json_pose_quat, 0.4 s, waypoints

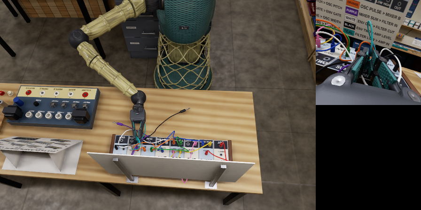R 938 -213 932, 100 10 -1, 10 -100 0, 12. Base. Camera 1381 21 2160, -46 -10 -88, -9 99 -7
{"arm": {"position": [0.938, -0.213, 0.932], "rotation": [0.036, -0.709, -0.033, -0.703], "gripper": 0.012}, "base": [0.000, 0.000, 0.000]}

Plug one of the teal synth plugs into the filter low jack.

{"arm": {"position": [0.939, -0.214, 0.914], "rotation": [0.035, -0.714, -0.033, -0.699], "gripper": 0.000}}
